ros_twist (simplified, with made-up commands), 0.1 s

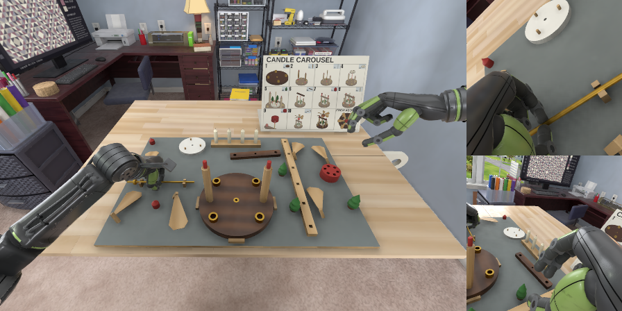R 471 -285 239, -3 55 -84, 72 59 37, 27, tips 15 26 124, 24 68 125, 7 68 126, -10 40 66, -22 39 59. L 514 229 16, 0 0 -100, -100 0 0, 0, tips 18 -37 105, 19 -54 107, 6 -44 66, -10 -40 59, -21 -40 53. Base. Head 0 42. Camera 107 -1 502, 74 0 -67, 0 -100 0

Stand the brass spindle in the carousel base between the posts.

right_twist: {linear: {x: 0.000, y: 0.000, z: 0.000}, angular: {x: 0.00, y: 0.00, z: 0.00}}
right_gripper: {position: 0.026}
right_thumb: {thumb_x: 0.000, thumb_y: 0.000, thumb_z: 0.000}
right_index: {index_x: 0.000, index_y: 0.000, index_z: 0.000}
right_middle: {middle_x: 0.000, middle_y: 0.000, middle_z: 0.000}
right_ring: {ring_x: 0.000, ring_y: 0.000, ring_z: 0.000}
right_little: {little_x: 0.000, little_y: 0.000, little_z: 0.000}
left_twist: {linear: {x: 0.001, y: -0.002, z: 0.114}, angular: {x: 0.00, y: 0.00, z: 0.00}}
left_gripper: {position: 0.000}
left_thumb: {thumb_x: 0.000, thumb_y: 0.000, thumb_z: 0.000}
left_index: {index_x: 0.000, index_y: 0.000, index_z: 0.000}
left_middle: {middle_x: 0.001, middle_y: -0.001, middle_z: -0.028}
left_ring: {ring_x: 0.001, ring_y: -0.009, ring_z: -0.014}
left_little: {little_x: -0.004, little_y: -0.011, little_z: -0.019}
cmd_vel: {linear: {x: 0.000, y: 0.000}, angular: {z: 0.00}}
head: {pan: 0.00, tilt: 0.00}
